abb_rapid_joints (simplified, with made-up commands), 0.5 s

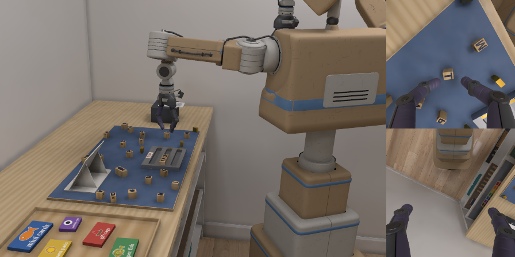R joints 149 -13 -118 75 -63 65 90, 347 -12 351, 0 0 -100, 0 100 0, 126, tips 0 -74 146, 0 74 147. L joints 99 60 -112 90 -75 4 149, 380 459 56, -1 0 -100, -87 -50 1, 34, tips 0 26 146, 0 -25 146. Torso joints 489. Base. Camera -1132 835 629, 89 -29 -35, -30 -95 2
T_ROB_R: MoveAbsJ [149.4,-13.0,-118.2,75.5,-62.5,64.6,90.1], v10, fine, tool0;
T_ROB_R: g_MoveTo 126.1;
T_ROB_R: Set_thumb [0.0,-74.4,146.1];
T_ROB_R: Set_index [0.0,73.7,146.7];
T_ROB_L: MoveAbsJ [99.2,60.0,-112.3,89.6,-74.6,4.2,149.3], v10, fine, tool0;
T_ROB_L: g_MoveTo 33.9;
T_ROB_L: Set_thumb [0.0,25.8,146.1];
T_ROB_L: Set_index [0.0,-24.7,146.4];
Set_torso [489.4];
Set_base [0.0,0.0,0.0];

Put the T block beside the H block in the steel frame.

T_ROB_R: MoveAbsJ [149.3,-13.0,-118.2,75.5,-62.5,64.6,90.1], v10, fine, tool0;
T_ROB_L: MoveAbsJ [97.2,58.8,-111.5,87.7,-73.7,3.5,153.7], v20, fine, tool0;
T_ROB_L: g_MoveTo 31.7;
T_ROB_L: Set_thumb [0.0,23.8,146.1];
T_ROB_L: Set_index [0.0,-22.7,146.4];
